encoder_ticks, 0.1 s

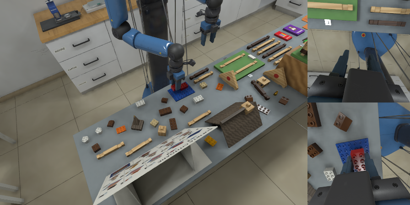R joints -33 -13 104 0 -91 118, 309 -68 57, 0 0 -100, -100 -9 0, 30. L joints -2 -46 139 0 -94 2, 165 213 151, 0 0 -100, 0 -100 0, 50. Torso joints 747. Base. Camera 864 -355 750, -58 15 -80, 39 92 -11
1675,1900,3235,2049,1008,3389,30,2030,1528,3633,2049,983,2068,50,747,0,0,2048

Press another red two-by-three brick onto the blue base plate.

1675,1900,3235,2049,1008,3389,0,2029,1528,3633,2049,983,2068,50,747,0,0,2048
